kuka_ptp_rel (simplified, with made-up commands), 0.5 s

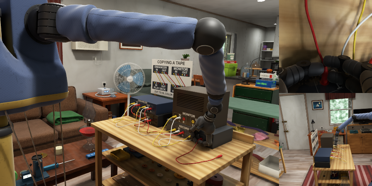R joints 84 69 -117 86 -38 17 32, 741 -572 827, 21 38 -90, 16 90 41, 0, tips 0 -14 158, 15 4 159, -15 13 159. Torso joints 818. Base. Camera -413 -1041 1319, 77 61 -18, 62 -78 3

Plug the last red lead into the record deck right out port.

PTP_REL {A1 0.05, A2 0.73, A3 0.12, A4 1.21, A5 -0.06, A6 -0.68, A7 0.07}
GRIP(20.0)
SET_thumb({thumb_x 0.0, thumb_y -20.8, thumb_z 7.7})
SET_index({index_x 0.0, index_y 24.3, index_z 5.8})
SET_middle({middle_x 0.0, middle_y 18.7, middle_z 6.0})
